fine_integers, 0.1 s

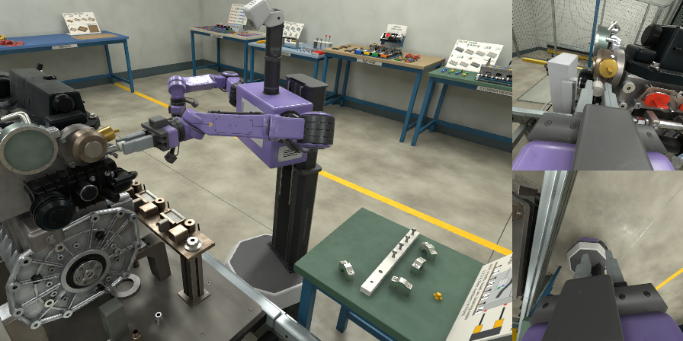R 318 -411 176, 0 1 -100, -50 -86 0, 30. L 636 340 465, 94 34 0, 34 -94 0, 20. Base. Camera 690 1138 823, -40 -77 -49, -90 44 3
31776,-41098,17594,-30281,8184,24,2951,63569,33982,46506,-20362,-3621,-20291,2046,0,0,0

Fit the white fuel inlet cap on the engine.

31911,-41084,17544,-30284,8184,53,2951,63989,34088,46394,-20352,-3632,-20292,9,11,0,-3
